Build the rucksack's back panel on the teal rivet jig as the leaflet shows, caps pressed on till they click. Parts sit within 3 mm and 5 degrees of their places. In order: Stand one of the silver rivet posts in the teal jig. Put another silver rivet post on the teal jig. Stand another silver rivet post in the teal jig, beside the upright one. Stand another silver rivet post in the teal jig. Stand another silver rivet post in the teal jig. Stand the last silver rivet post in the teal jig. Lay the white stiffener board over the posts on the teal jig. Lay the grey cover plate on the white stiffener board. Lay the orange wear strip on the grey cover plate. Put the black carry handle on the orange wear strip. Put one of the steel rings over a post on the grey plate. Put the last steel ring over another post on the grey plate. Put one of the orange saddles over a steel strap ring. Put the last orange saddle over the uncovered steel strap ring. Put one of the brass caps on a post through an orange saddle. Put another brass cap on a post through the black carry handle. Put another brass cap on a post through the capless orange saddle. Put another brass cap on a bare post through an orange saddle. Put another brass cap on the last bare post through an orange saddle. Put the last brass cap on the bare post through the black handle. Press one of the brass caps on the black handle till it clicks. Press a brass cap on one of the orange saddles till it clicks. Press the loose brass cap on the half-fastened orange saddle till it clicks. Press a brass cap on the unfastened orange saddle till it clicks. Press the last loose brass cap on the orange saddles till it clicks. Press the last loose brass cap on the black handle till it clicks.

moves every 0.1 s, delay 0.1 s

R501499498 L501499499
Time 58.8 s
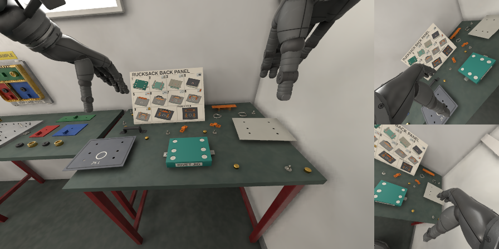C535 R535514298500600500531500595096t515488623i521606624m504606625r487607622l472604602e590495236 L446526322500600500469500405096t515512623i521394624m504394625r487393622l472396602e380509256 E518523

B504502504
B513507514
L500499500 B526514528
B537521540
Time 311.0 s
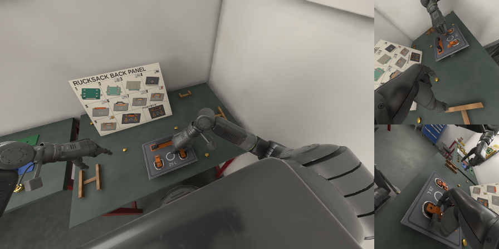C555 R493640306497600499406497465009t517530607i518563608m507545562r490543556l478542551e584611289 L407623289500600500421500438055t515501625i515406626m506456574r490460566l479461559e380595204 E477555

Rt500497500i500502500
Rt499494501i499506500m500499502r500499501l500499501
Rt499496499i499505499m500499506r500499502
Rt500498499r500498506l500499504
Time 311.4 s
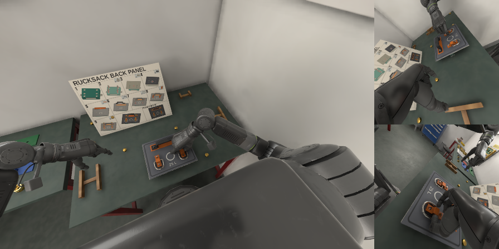C555 R493640306497600499406497465015t517526607i517567608m507545563r490543556l478541551e584611289 L407623289500600500421500438055t515501625i515406626m506456574r490460566l479461559e380595204 E477555

Rm500500506r500499504l500499504
R500499500m500500506r500499506l501499506
R500495500r500499505
R500489501m500500503l501499504
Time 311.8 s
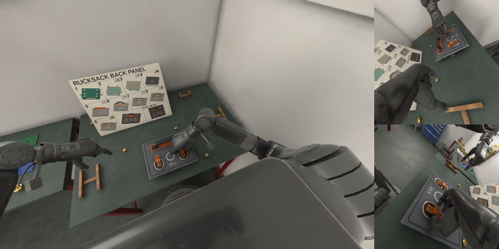C555 R492639306497600499406497465017t517525606i517569607m507544572r490541564l479540557e584611289 L407623289500600500421500438055t515501625i515406626m506456574r490460566l479461559e380595204 E477555

R499482509500502500500l500500502
R496478519500505500500r500500501l500500501
R492477534500508500500m500500501e483497519
R489479546500511499500e478496523
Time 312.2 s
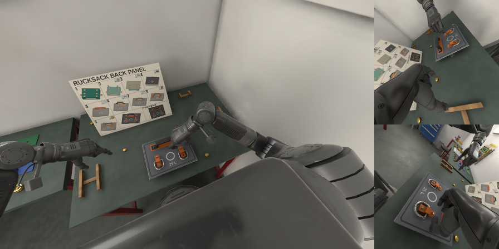C555 R491631313497600500404497471017t517525606i517569607m507544574r490540566l479539559e581610294 L407623289500600500421500438055t515501625i515406626m506456574r490460566l479461559e380595204 E477555

R487482553500513499500e475494525
R487487555500514499500e476493523
R487499554500514499500
R488512550501513499500
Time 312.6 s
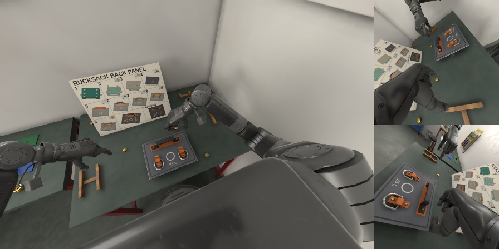C555 R486627334499600499401499489017t517525606i517569607m507544574r490540566l479539559e571607303 L407623289500600500421500438055t515501625i515406626m506456574r490460566l479461559e380594203 E477555

R492529537501509499500
R495540524501506499500
R498539511
R500528503
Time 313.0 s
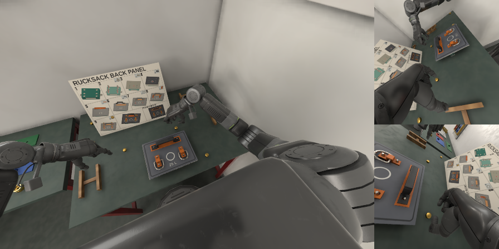C555 R483640346500600499400500498017t517525606i517569607m507544574r490540566l479539559e566609303 L407623289500600500421500438055t515501625i515406626m506456574r490460566l479461559e380594203 E477555

R501514500
R501505499
hold
hold
hold
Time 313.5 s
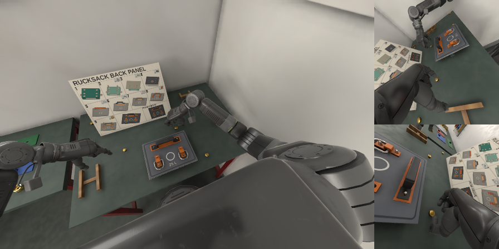C555 R483644346500600500400500498017t517525606i517569607m507544574r490540566l479539559e566609302 L407623289500600500421500438055t515501625i515406626m506456574r490460566l479461559e380594203 E477555

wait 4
R501499499
hold
hold
hold
R501506500500501501500
R502512500
R502515500
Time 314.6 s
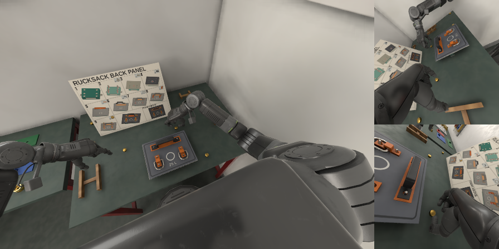C555 R483645346500600500400500499017t517525606i517569607m507544574r490540566l479539559e567610302 L407623289500600500421500438055t515501625i515406626m506456574r490460566l479461559e380594203 E477555

R501513500
R500509500
R500506500
hold
